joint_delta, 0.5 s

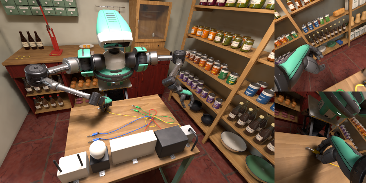R joints 112 55 -116 123 -50 72 88, 284 -123 23, -9 0 -100, -83 55 7, 7, tips 16 35 124, 24 58 125, 6 57 125, -10 40 60, -21 40 54. L joints 129 74 -124 123 -132 103 -44, 483 409 108, 31 16 -94, -6 -98 -19, 23, tips 15 -27 125, 24 -66 126, 6 -66 125, -10 -40 66, -21 -39 59. Torso joints 206. Base. Camera 980 -132 658, -77 28 -58, 30 95 5

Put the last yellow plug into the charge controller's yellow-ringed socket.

R537404572461493591352493t500511497i499494498m500493497r500500497l500500497 L497499498499499498502499t500500500i500500500m500500500l501500500 T502 B500500500
